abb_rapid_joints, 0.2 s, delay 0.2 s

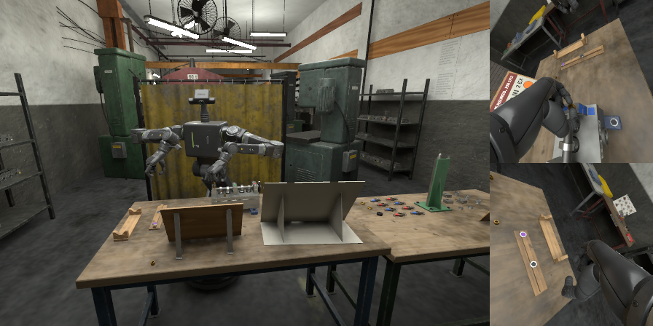R joints 96 14 -89 90 57 -103 94, 532 -46 203, -5 -10 -99, 90 -43 0, 18, tips 17 24 107, 17 70 108, 6 43 74, -10 40 66, -22 39 60. L joints 55 70 -53 123 75 -61 10, 415 236 144, 0 -1 -100, -77 64 0, 4, tips 19 -33 106, 18 -58 108, 7 -45 69, -10 -42 62, -21 -40 55. Torso joints 289. Base. Camera 1533 757 590, -92 -28 -26, -29 96 -1
T_ROB_R: MoveAbsJ [95.7,14.3,-88.5,89.7,57.1,-103.2,93.9], vmax, fine, tool0;
T_ROB_R: g_MoveTo 17.7;
T_ROB_R: Set_thumb [16.7,24.0,106.8];
T_ROB_R: Set_index [17.0,70.0,107.7];
T_ROB_R: Set_middle [6.5,43.4,74.0];
T_ROB_R: Set_ring [-9.7,40.4,66.0];
T_ROB_R: Set_little [-21.7,39.2,59.9];
T_ROB_L: MoveAbsJ [55.1,70.1,-52.6,123.5,75.0,-61.2,10.0], vmax, fine, tool0;
T_ROB_L: g_MoveTo 3.7;
T_ROB_L: Set_thumb [19.3,-32.9,106.1];
T_ROB_L: Set_index [18.4,-58.3,108.1];
T_ROB_L: Set_middle [6.8,-44.8,68.7];
T_ROB_L: Set_ring [-10.0,-41.5,61.9];
T_ROB_L: Set_little [-21.3,-40.2,55.5];
Set_torso [288.6];
Set_base [0.0,0.0,0.0];

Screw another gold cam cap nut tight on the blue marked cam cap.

T_ROB_R: MoveAbsJ [95.7,14.3,-88.6,89.6,57.1,-103.2,93.8], vmax, fine, tool0;
T_ROB_R: Set_thumb [16.6,24.1,106.8];
T_ROB_R: Set_index [16.9,70.0,107.6];
T_ROB_R: Set_middle [6.5,43.8,73.4];
T_ROB_R: Set_ring [-9.7,39.9,65.3];
T_ROB_R: Set_little [-21.4,38.4,59.2];
T_ROB_L: MoveAbsJ [55.1,70.1,-52.6,123.3,75.0,-61.2,9.9], vmax, fine, tool0;
T_ROB_L: g_MoveTo 0.0;
T_ROB_L: Set_thumb [15.9,-42.1,102.4];
T_ROB_L: Set_index [21.2,-49.2,103.5];
T_ROB_L: Set_middle [6.8,-44.8,68.8];
T_ROB_L: Set_ring [-10.1,-41.5,61.2];
T_ROB_L: Set_little [-21.5,-40.3,54.6];
Set_base [-0.1,0.0,0.0];
